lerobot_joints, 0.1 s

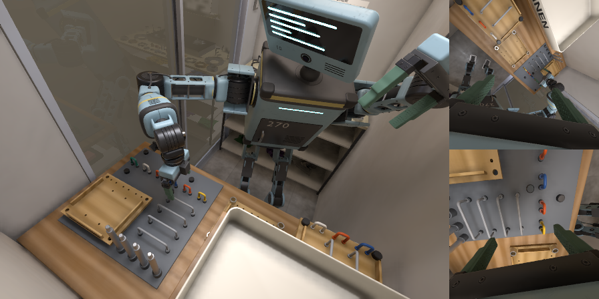R joints 125 80 -100 112 -83 88 -42, 416 -418 165, 0 9 -100, -96 27 2, 110. L joints 152 4 -75 39 -58 109 -112, 498 9 583, 3 -43 -90, 22 -88 42, 110. Torso joints 438. Base. Camera 851 -291 780, -72 2 -70, -7 99 10
{"right_j1.pos": 125.5, "right_j2.pos": 80.1, "right_j3.pos": -100.2, "right_j4.pos": 112.5, "right_j5.pos": -83.1, "right_j6.pos": 88.1, "right_j7.pos": -42.2, "right_grip.pos": 100, "left_j1.pos": 152.1, "left_j2.pos": 3.6, "left_j3.pos": -75.3, "left_j4.pos": 38.6, "left_j5.pos": -57.6, "left_j6.pos": 108.8, "left_j7.pos": -112.4, "left_grip.pos": 100, "t1.pos": 437.7, "forward.pos": 0.0, "left.pos": 0.0, "turn_left.pos": 0.0}

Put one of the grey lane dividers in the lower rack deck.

{"right_j1.pos": 129.7, "right_j2.pos": 78.4, "right_j3.pos": -105.7, "right_j4.pos": 112.2, "right_j5.pos": -84.3, "right_j6.pos": 87.7, "right_j7.pos": -38.2, "right_grip.pos": 100, "left_j1.pos": 152.1, "left_j2.pos": 3.6, "left_j3.pos": -75.3, "left_j4.pos": 38.5, "left_j5.pos": -57.6, "left_j6.pos": 108.8, "left_j7.pos": -112.4, "left_grip.pos": 100, "t1.pos": 437.3, "forward.pos": 0.0, "left.pos": 0.0, "turn_left.pos": 0.0}
